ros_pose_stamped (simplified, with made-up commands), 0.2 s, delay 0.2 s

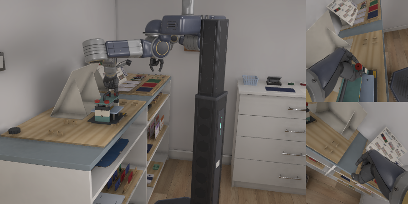R 387 -299 214, -1 -1 -100, 94 34 -1, 17, tips 15 25 124, 15 69 125, 6 43 74, -10 40 66, -22 39 60. L 399 112 139, -12 -14 -98, -76 65 1, 14, tips 15 -26 124, 15 -68 125, 7 -44 67, -10 -42 60, -21 -40 54. Base. Camera -665 1453 569, 50 -82 -27, -85 -53 1
right_pose: {position: {x: 0.3874, y: -0.2988, z: 0.2138}, orientation: {x: -0.573, y: -0.819, z: 0.005, w: 0.002}}
right_gripper: {position: 0.0166}
right_thumb: {thumb_x: 0.0148, thumb_y: 0.0245, thumb_z: 0.1240}
right_index: {index_x: 0.0154, index_y: 0.0690, index_z: 0.1253}
right_middle: {middle_x: 0.0062, middle_y: 0.0433, middle_z: 0.0740}
right_ring: {ring_x: -0.0099, ring_y: 0.0400, ring_z: 0.0662}
right_little: {little_x: -0.0215, little_y: 0.0388, little_z: 0.0596}
left_pose: {position: {x: 0.3994, y: 0.1119, z: 0.1387}, orientation: {x: 0.419, y: -0.903, z: 0.037, w: 0.086}}
left_gripper: {position: 0.0143}
left_thumb: {thumb_x: 0.0155, thumb_y: -0.0264, thumb_z: 0.1240}
left_index: {index_x: 0.0153, index_y: -0.0678, index_z: 0.1254}
left_middle: {middle_x: 0.0069, middle_y: -0.0437, middle_z: 0.0672}
left_ring: {ring_x: -0.0099, ring_y: -0.0418, ring_z: 0.0595}
left_little: {little_x: -0.0214, little_y: -0.0402, little_z: 0.0539}
base: {forward: 0.0000, left: 0.0000, turn_left: 0.000}

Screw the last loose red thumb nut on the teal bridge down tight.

right_pose: {position: {x: 0.3875, y: -0.2999, z: 0.2133}, orientation: {x: -0.573, y: -0.819, z: 0.005, w: 0.002}}
right_gripper: {position: 0.0164}
right_thumb: {thumb_x: 0.0143, thumb_y: 0.0243, thumb_z: 0.1240}
right_index: {index_x: 0.0154, index_y: 0.0687, index_z: 0.1252}
right_middle: {middle_x: 0.0066, middle_y: 0.0432, middle_z: 0.0741}
right_ring: {ring_x: -0.0100, ring_y: 0.0400, ring_z: 0.0656}
right_little: {little_x: -0.0213, little_y: 0.0387, little_z: 0.0597}
left_pose: {position: {x: 0.3930, y: 0.0875, z: 0.1390}, orientation: {x: 0.422, y: -0.907, z: 0.000, w: 0.002}}
left_gripper: {position: 0.0151}
left_thumb: {thumb_x: 0.0154, thumb_y: -0.0255, thumb_z: 0.1240}
left_index: {index_x: 0.0153, index_y: -0.0682, index_z: 0.1253}
left_middle: {middle_x: 0.0062, middle_y: -0.0435, middle_z: 0.0727}
left_ring: {ring_x: -0.0098, ring_y: -0.0417, ring_z: 0.0640}
left_little: {little_x: -0.0211, little_y: -0.0387, little_z: 0.0580}
base: {forward: -0.0002, left: 0.0002, turn_left: 0.000}
